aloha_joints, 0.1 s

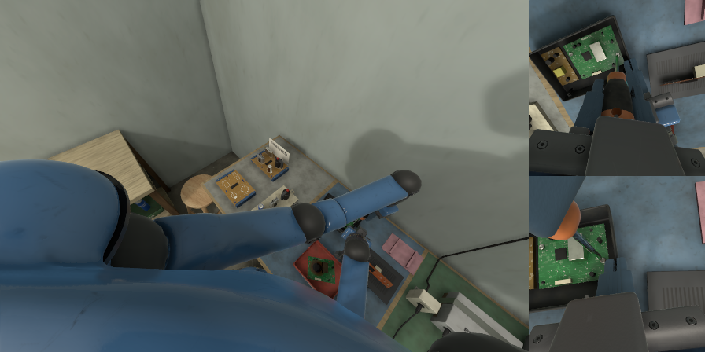R joints 3 -21 116 -17 -55 25, 444 -290 845, 62 -27 -73, -40 -92 0, 2. L joints -51 54 44 0 -98 -4, 475 -279 969, 0 0 -100, -83 -56 0, 33. Torso joints 708. Base. Camera 98 21 1622, 54 17 -83, 30 -95 0
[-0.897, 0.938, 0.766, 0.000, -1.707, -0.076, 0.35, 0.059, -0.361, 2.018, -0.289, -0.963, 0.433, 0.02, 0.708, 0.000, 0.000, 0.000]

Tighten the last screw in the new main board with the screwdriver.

[-0.898, 0.942, 0.761, 0.001, -1.706, 0.414, 0.24, 0.059, -0.360, 2.017, -0.288, -0.964, 0.433, 0.00, 0.708, 0.000, 0.000, 0.000]
